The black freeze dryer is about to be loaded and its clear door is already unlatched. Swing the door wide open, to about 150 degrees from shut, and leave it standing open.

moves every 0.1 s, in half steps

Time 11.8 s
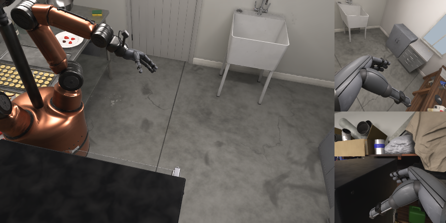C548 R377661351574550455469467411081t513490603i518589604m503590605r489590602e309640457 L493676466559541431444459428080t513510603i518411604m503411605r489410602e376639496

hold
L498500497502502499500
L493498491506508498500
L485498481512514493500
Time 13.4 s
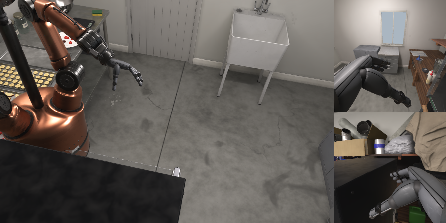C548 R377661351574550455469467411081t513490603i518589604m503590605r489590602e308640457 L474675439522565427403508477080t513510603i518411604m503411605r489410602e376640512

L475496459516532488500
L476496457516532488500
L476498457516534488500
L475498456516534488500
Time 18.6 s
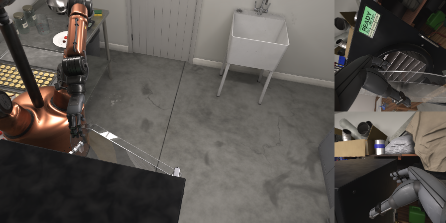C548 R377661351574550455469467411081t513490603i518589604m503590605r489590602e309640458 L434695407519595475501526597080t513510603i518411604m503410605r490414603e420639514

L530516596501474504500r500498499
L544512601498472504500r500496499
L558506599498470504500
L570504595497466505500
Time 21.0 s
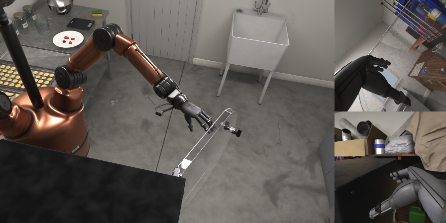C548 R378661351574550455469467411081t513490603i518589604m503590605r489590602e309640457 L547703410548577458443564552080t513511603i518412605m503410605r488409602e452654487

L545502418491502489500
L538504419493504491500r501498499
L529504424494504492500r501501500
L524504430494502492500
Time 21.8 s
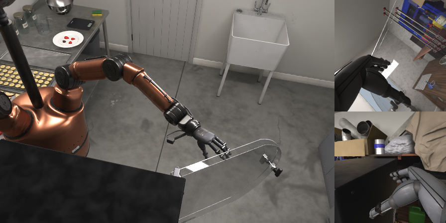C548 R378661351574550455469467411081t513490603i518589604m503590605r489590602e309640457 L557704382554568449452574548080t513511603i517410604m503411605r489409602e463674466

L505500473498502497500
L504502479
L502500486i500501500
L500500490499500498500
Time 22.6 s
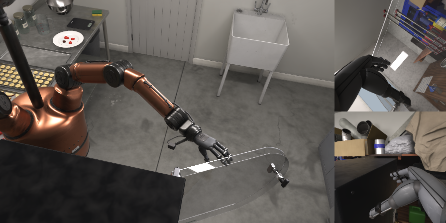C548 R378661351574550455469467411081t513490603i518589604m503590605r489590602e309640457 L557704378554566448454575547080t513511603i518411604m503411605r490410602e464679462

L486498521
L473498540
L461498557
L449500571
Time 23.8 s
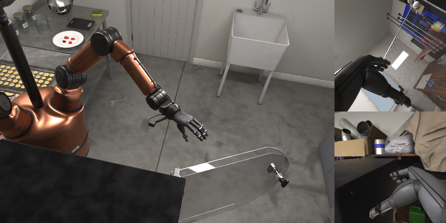C548 R378661350574550455469467411081t513490603i518589604m503590605r489590602e309640457 L539704402555566448454575547080t513511603i518411604m503411605r490410602e451655481

hold
hold
hold
hold
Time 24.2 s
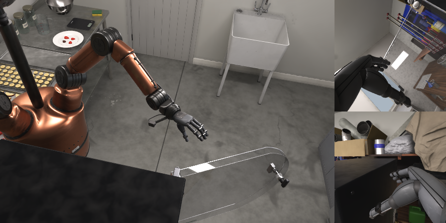C548 R378661351574550455469467411081t513490603i518589604m503590605r489590602e309640457 L539704402554566448454575547080t513511603i518411604m503411605r490410602e451655481

hold
hold
hold
hold
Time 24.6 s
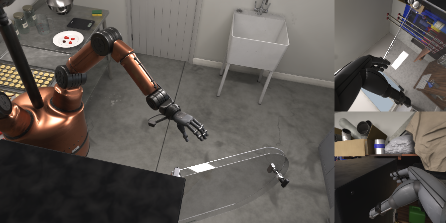C548 R378661351574550455469467411081t513490603i518589604m503590605r489590602e309640457 L539704402554566448454575547080t513511603i518411604m503411605r490410602e451655481

done
